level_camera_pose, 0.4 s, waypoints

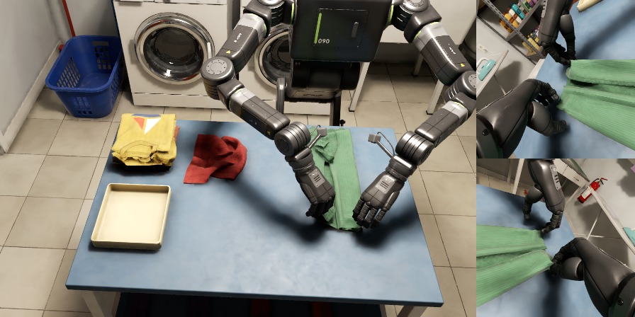R 231 967 732, 0 100 0, 68 0 -73, 0, tips 16 48 124, 18 60 125, 3 50 127, -12 48 121, -27 49 110. L 368 984 726, -3 100 -2, 73 4 68, 47, tips 14 -16 125, 22 -78 125, 3 -78 125, -12 -78 122, -27 -80 109. Base. Camera 1034, 1 73 69, 100 -2 0
R558742433500600500568500427000t500500500i500500500m500500500r500500500l500500500 L592746431497600498573504568047t500500500i500500500m500500500r500500500l500500500 B500500500

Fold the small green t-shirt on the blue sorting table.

Rt506543472i502476489m502485491 L591747431497600498573504568047i499501501
